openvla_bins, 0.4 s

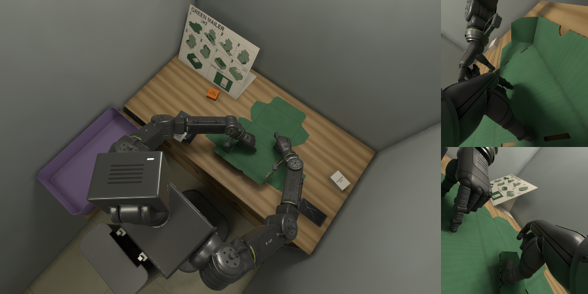R 275 -23 1239, -10 -13 99, -19 -97 -15, 29, tips 12 11 91, 13 68 91, 5 37 62, -9 34 56, -18 33 50. L 132 3 1257, 1 32 95, -94 -32 12, 62, tips 12 12 102, 13 -87 104, 5 -37 63, -8 -34 56, -18 -32 50. Base. Camera 1223, 1 -32 -95

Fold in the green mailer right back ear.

139 128 105 108 132 126 89 128 129 127 128 128 128 128 128 128 128 128 128 128 128 128 128 128 128 128 128 128 146 129 129 127 128 128 128 128 128 128 128 128 128 128 128 128 128 128 128
